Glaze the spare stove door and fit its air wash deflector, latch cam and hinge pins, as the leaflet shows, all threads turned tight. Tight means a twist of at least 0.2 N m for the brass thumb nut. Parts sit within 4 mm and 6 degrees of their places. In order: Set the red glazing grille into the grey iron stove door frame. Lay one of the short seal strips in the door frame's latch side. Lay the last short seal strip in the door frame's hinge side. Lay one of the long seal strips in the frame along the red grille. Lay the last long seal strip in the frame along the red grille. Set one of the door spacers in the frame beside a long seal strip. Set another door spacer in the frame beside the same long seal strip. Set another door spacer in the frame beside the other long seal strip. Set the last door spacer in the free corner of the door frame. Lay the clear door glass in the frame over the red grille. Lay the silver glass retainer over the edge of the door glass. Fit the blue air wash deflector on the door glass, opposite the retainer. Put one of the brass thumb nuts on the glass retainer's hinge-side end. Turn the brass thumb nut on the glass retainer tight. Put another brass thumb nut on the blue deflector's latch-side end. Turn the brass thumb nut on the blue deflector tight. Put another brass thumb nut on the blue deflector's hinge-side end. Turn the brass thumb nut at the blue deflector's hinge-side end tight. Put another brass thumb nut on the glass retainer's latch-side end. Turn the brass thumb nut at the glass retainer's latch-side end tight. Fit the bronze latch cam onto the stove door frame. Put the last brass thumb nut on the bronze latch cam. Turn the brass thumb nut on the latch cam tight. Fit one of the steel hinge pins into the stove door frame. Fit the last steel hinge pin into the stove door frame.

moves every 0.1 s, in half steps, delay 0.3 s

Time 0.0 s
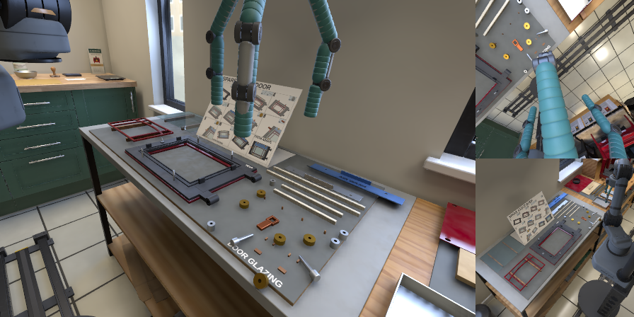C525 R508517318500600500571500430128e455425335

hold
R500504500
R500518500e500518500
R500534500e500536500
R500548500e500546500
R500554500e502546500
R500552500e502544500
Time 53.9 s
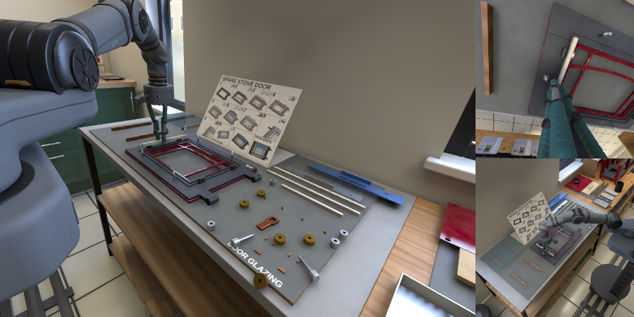C525 R432582459500600499596500527014e435489405

R500510500
R500510500
R500508500
R500506500
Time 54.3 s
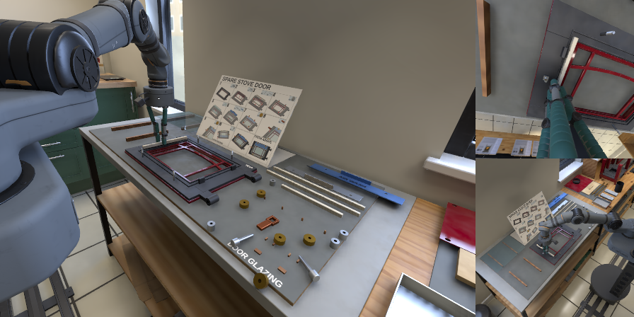C525 R432584459500600499596500527014e435490405

hold
hold
hold
hold
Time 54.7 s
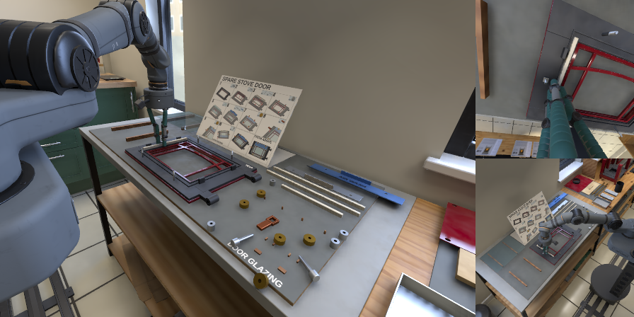C525 R432585459500600500596500527014e434490405

hold
R500504498498500500514
hold
hold
R500504500
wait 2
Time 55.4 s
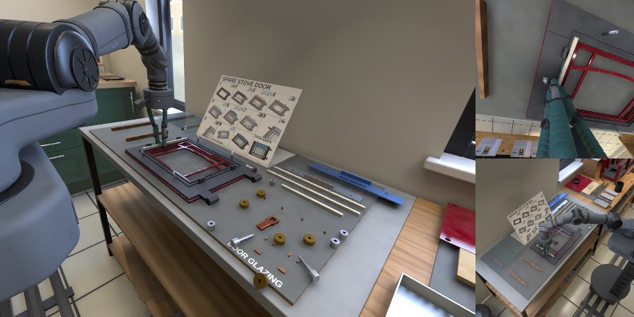C525 R432585459500600499596500527024e434490405

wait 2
R502486500500506500500
R508466495500512500500
R528448483500522500500
R551444471500530500503
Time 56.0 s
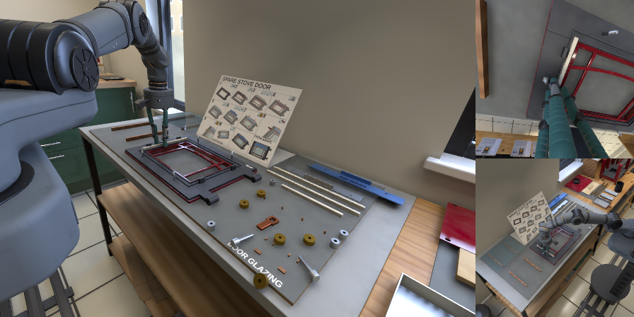C525 R432585459500600499596500527027e434490405

R576462456500534500500
R591486448500532502500
R597498444498530502500
R597500444498530500500
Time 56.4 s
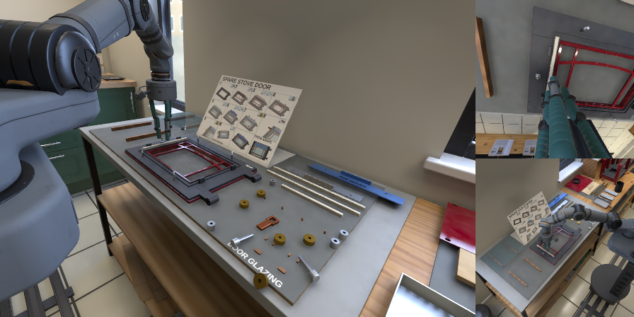C525 R440575455500600500600500509031e441477399

R595500444498530498500
R595500444500530500500
R597500444500530500500
R597500442500530500500
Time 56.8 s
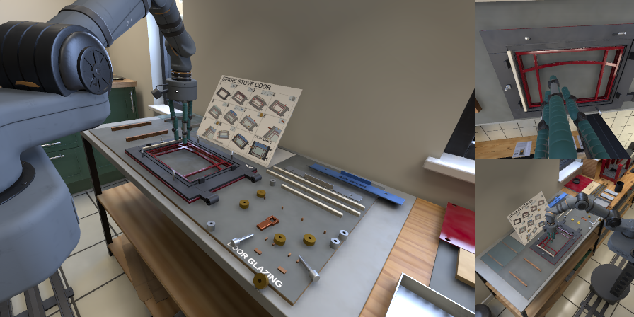C525 R461574443499600500599501486031e455470393

R595500444498530500500
R595498444498530500500
R597500444500530498500
R597500444500530498500
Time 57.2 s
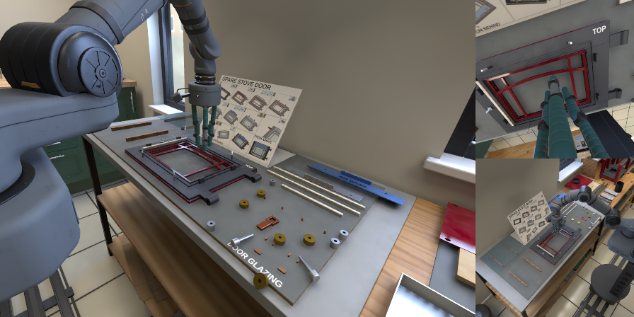C525 R482574431499600501593501464031e468466385

R597500444500532500500
R595500444500532500500
R595500444500534500500
R595500444498534500500
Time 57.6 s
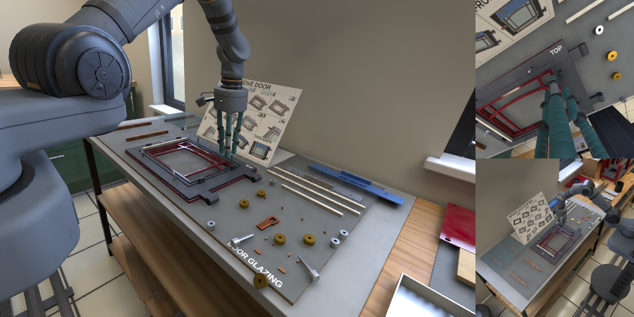C525 R502574419500600500583501444031e481465378

R597500442498534498500
R597500444500534498500
R597500444500534500500
R595500442500534500500
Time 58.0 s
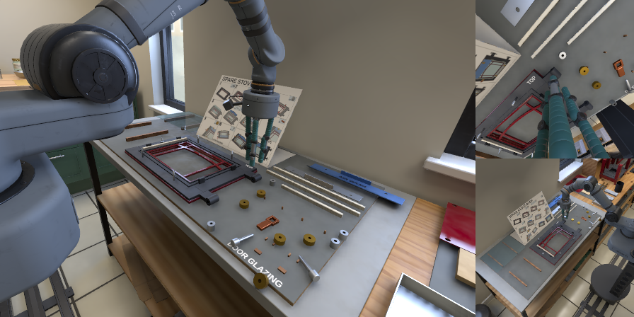C525 R523574407499600500566501425031e494467370

R595502444500534498500
R591504446500532498500
R574518456500526498500
R553532470500520498500
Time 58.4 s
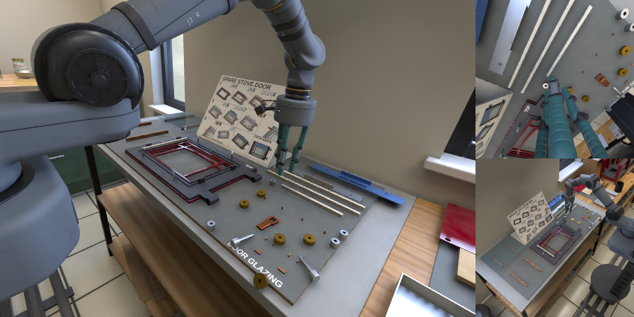C525 R544574395499600500545501411031e506472362

R527536487
R510528497
R502518500
R500510500502500500500
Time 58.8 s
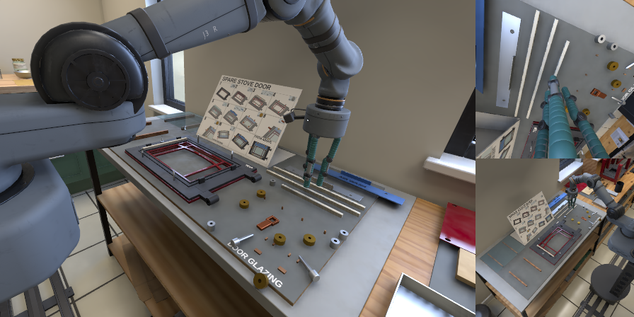C525 R558579387499600500528500404031e515480358

hold
hold
hold
hold
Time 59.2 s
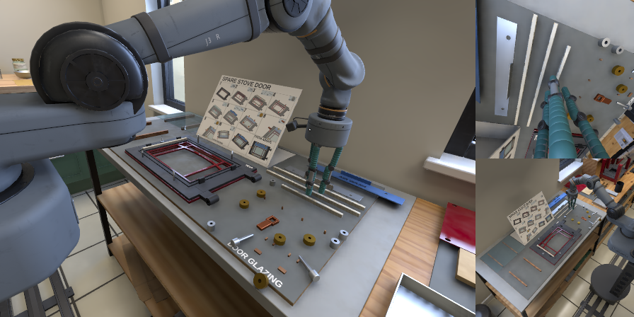C525 R559582387500600500528500404031e515481358

hold
R498514500
R498528500498500500500
R498534500
R502530502
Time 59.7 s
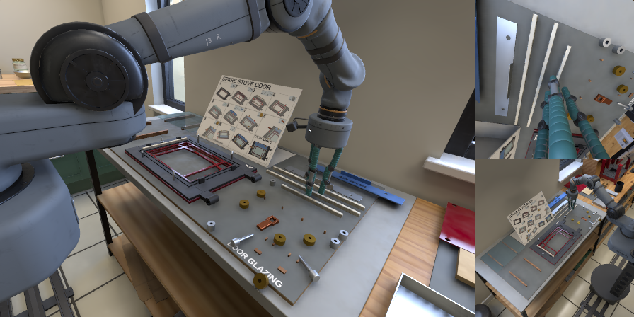C525 R558583387500600501528501404031e515482358

R500518502
hold
R500500500
R500500500500500500469
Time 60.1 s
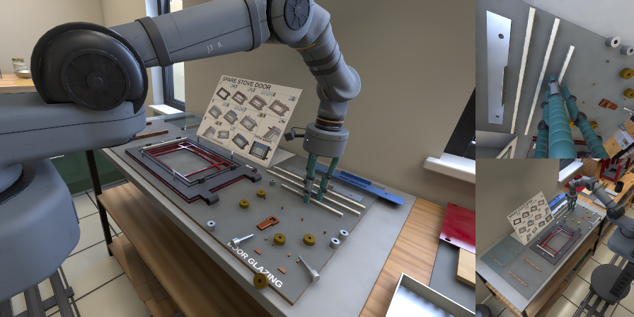C525 R558589387499600500528500404031e517486360

hold
hold
hold
hold
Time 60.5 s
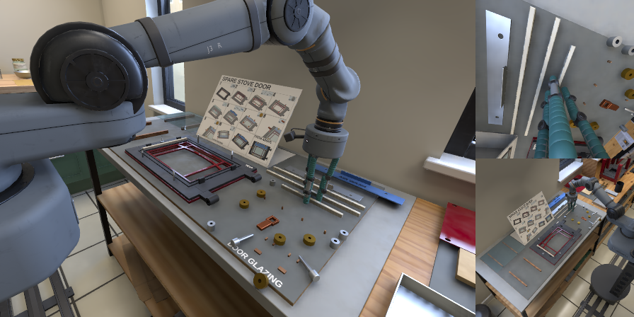C525 R558589387499600500528500404024e517486360

hold
hold
hold
hold
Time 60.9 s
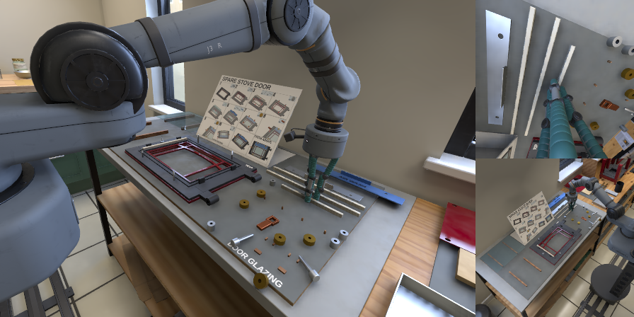C525 R558589387499600500528500404014e517486360

hold
R500482500500492500500
R498462500500482500500
R488442503500468500500
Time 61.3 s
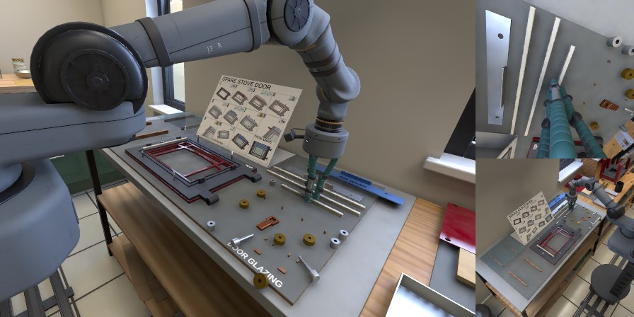C525 R558589387499600500528500404014e517486360

R473434507500456500500
R448444517500448500500
R420462526500444500500e444444518
R405482532498446502500
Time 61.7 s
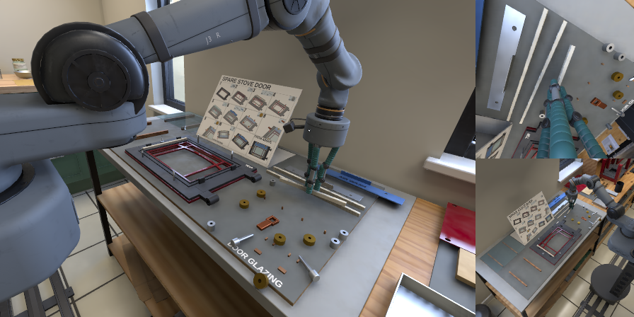C525 R556579388500600500548500412014e513477358

R401494534498450502500
R403500532498450500500
R401500530500448500500
R399500533500444502500
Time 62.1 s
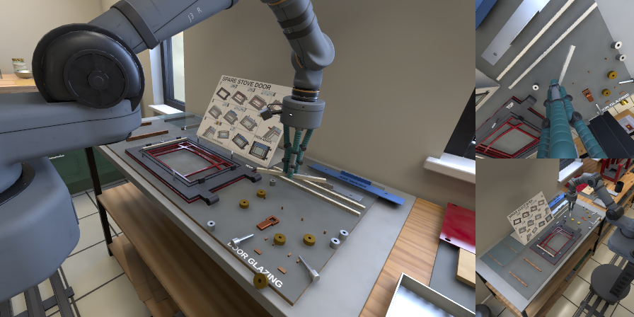C525 R537573394500600501579500438014e500466362

R401500534498444502500
R403500532498448502500
R401500532500450502500
R401500532500446500500
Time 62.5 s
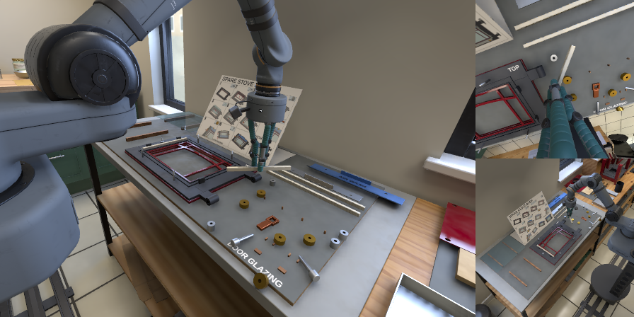C525 R516573401501600501597500475014e488460367

R407504530498446500500
R428518523498456500500
R455532515500472502500
R481532506500486502500
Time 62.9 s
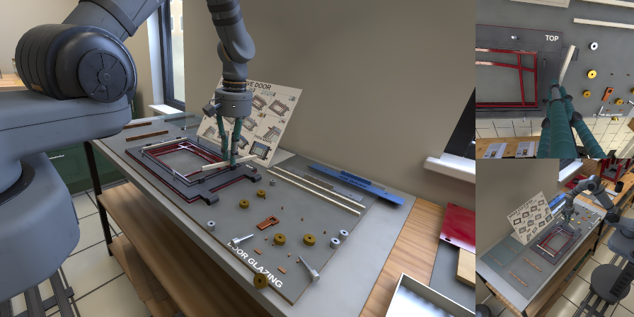C525 R495574407501600500599499514014e475457372

R494524503
R498514500
R500508500
R500504500
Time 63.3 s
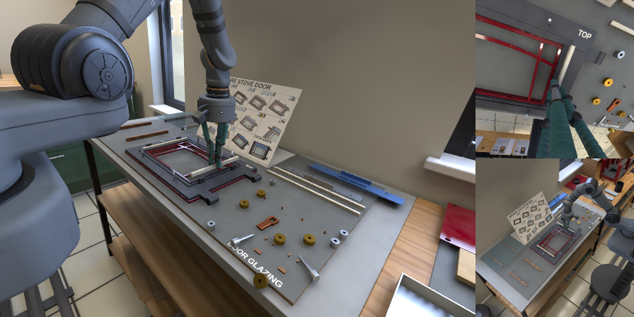C525 R489580409500600499596500528014e473460377

hold
hold
hold
hold
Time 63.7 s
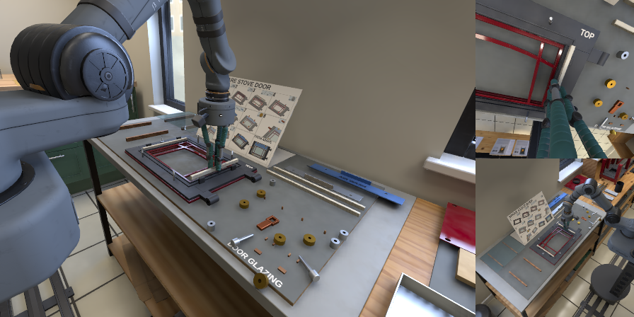C525 R489581409500600500596500527014e473460377

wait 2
R500502500
R500508502500500498500
R498510502
R498512500500500498500
R500512500
R502510500
R502510500
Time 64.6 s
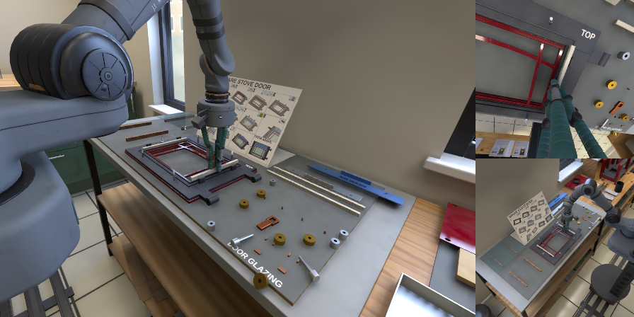C525 R488583409501600500596499527014e473461379

R500512500
R500508500
R500504500
R500500500
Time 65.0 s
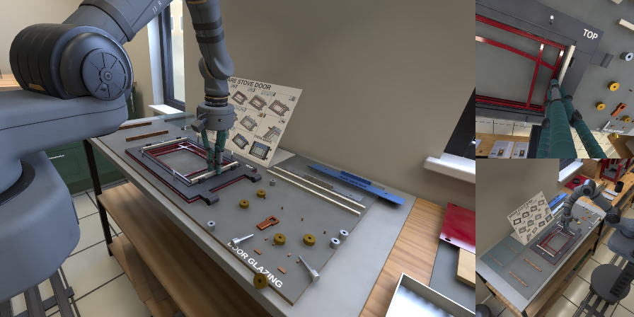C525 R489585409501600499596499527014e474463380

hold
hold
hold
hold
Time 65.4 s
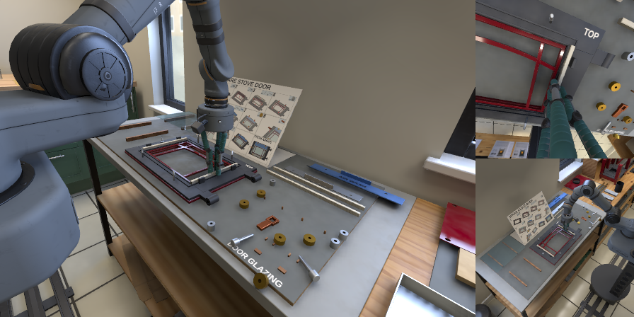C525 R488585409501600499596499527014e474463380

hold
R500500500500500500514
hold
hold
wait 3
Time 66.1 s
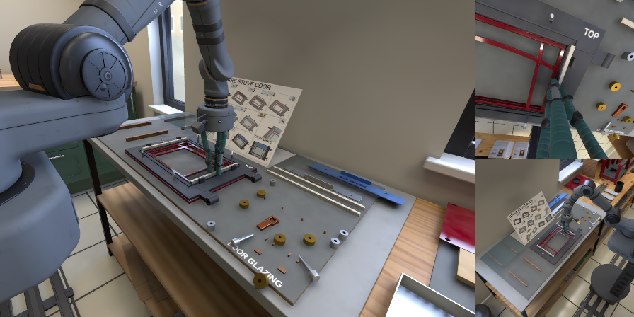C525 R489585409501600499596499527023e474463380

hold
hold
R502482500500502500500
R508464499500506500500
R530448495500512500500
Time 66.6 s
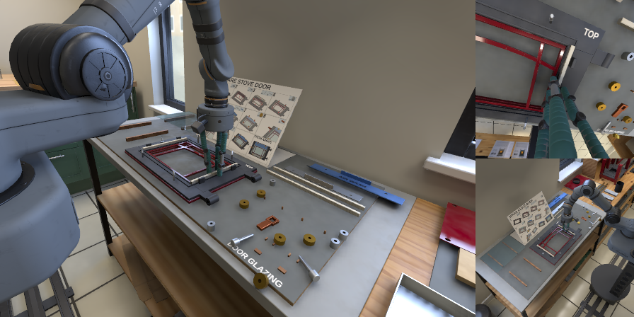C525 R488585409501600499596499527027e474463380

R555444490500516502503
R583462487500516502500
R601486484500514502500
R609500481500516502500
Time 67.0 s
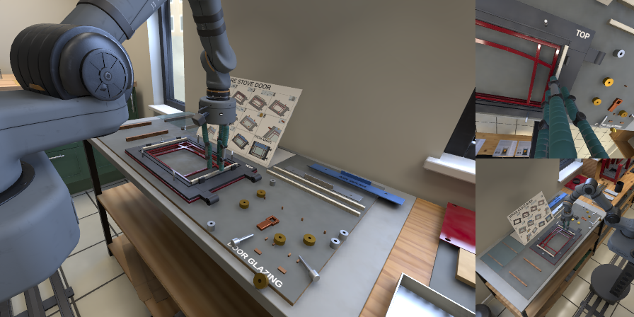C525 R492577409501600500598499521028e475458374

R611502481500520500500
R607502481502522500500
R607500481502524498500
R609500481500524498500
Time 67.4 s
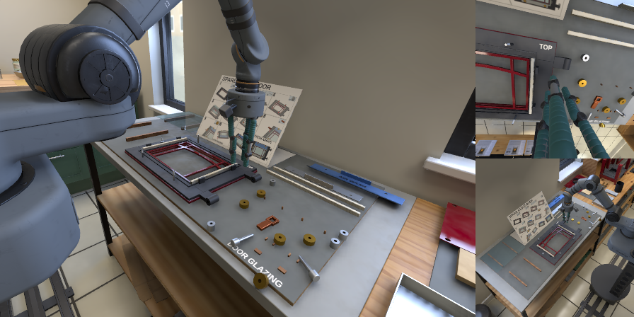C525 R514574405499600499600501509031e489463370

R609500483500524498500
R609502481502524498500
R605504481502522498500
R583518485502518498500
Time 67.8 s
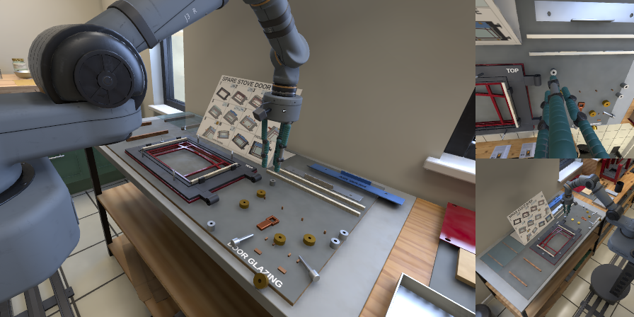C525 R537573402499600499600501492031e503472366

R556534492502512498500
R528536499
R510526503
R502516504500500498500
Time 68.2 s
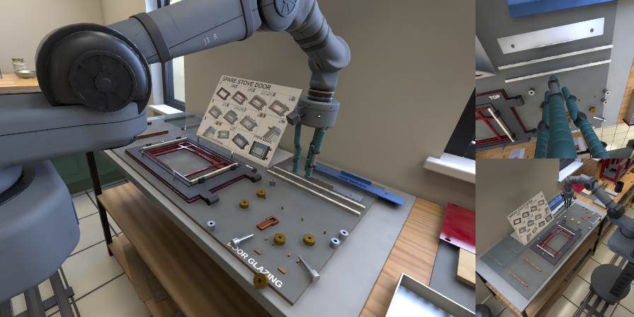C525 R556576398499600500597501477031e514486363

R500510502
hold
hold
hold
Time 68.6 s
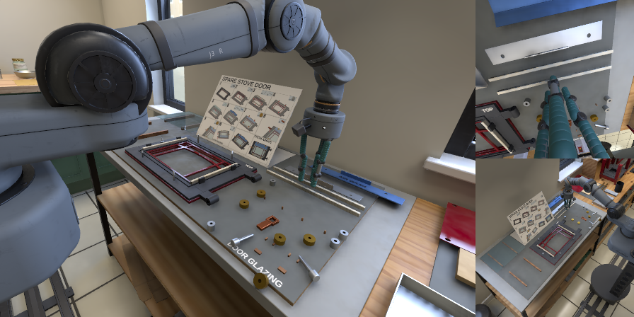C525 R559582398500600499597500475031e515489364

hold
hold
R500514500
R500528498
R500534498
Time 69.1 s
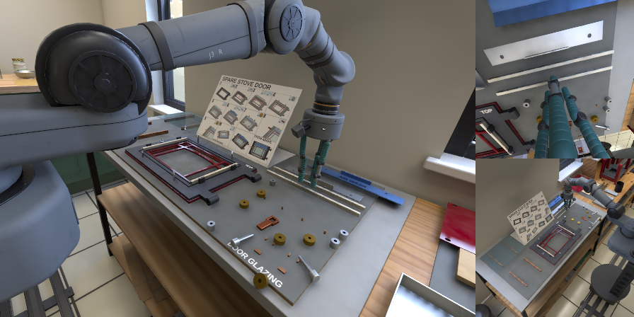C525 R559582398500600500597500475031e515489364

R500532500
R500518502
hold
hold
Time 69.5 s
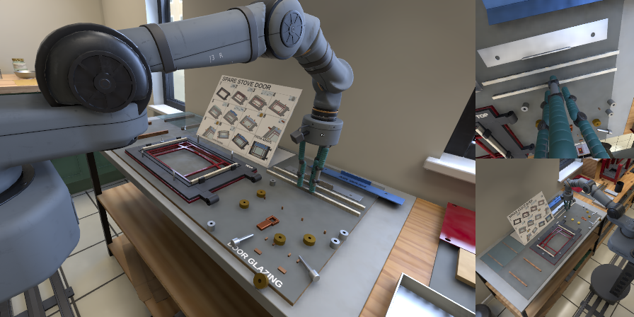C525 R559587398500600499597500476031e516493364

R500500500500500502469
hold
hold
hold
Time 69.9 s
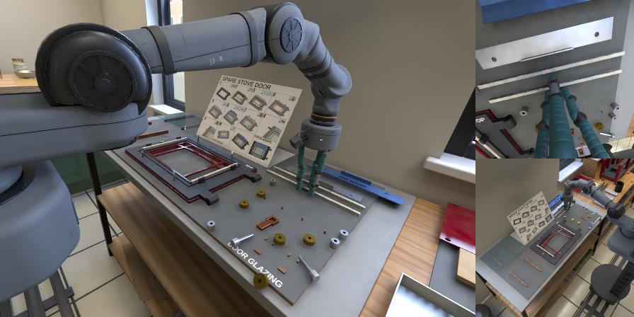C525 R559589398500600500597500476031e516494364

hold
hold
hold
hold
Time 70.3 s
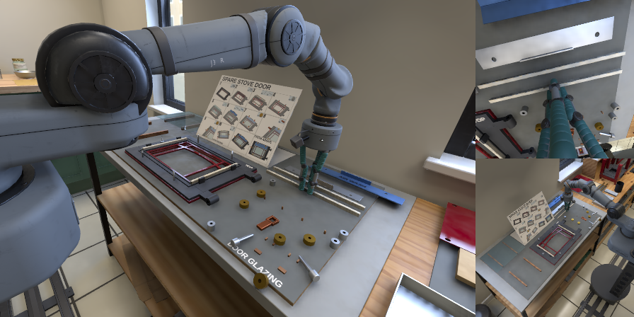C525 R559589398499600500597501476015e516494364

hold
hold
R500482500
R498462500
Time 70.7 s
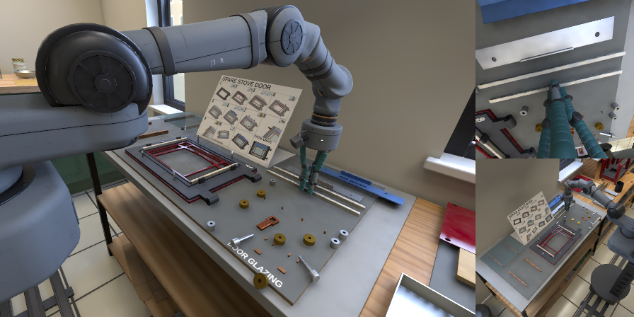C525 R559589398499600500597501476014e516494364

R489442507
R475434515
R453444533
R432464547500500498500
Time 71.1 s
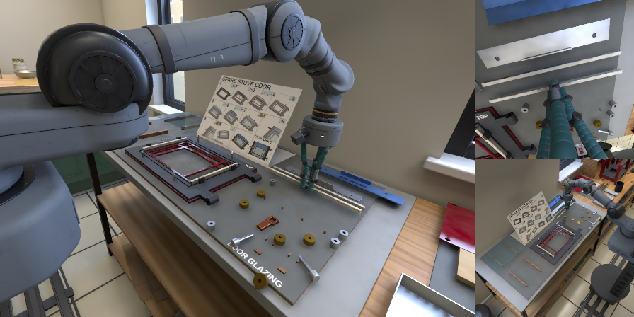C525 R558584398499600500597501475014e515489364

R417484557
R414494559
R414500559
R416502559
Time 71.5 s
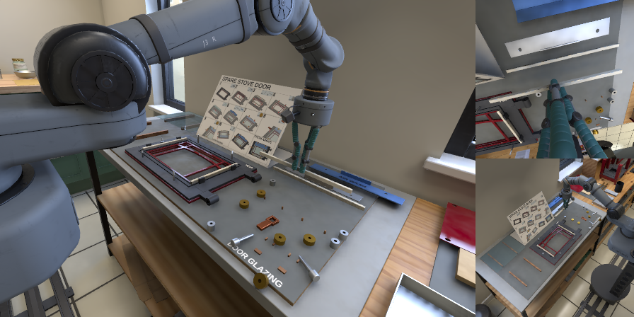C525 R547573406501600500597499476014e505478369

R416500559
R414498561
R414500561
R416500559
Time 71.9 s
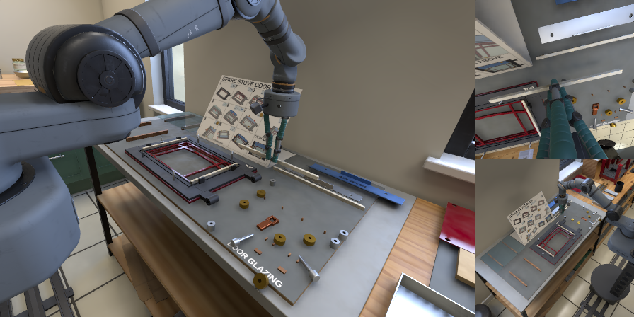C525 R529573418501600500597500475014e494475377

R416500559
R416500559
R414500559500500502500
R414500559
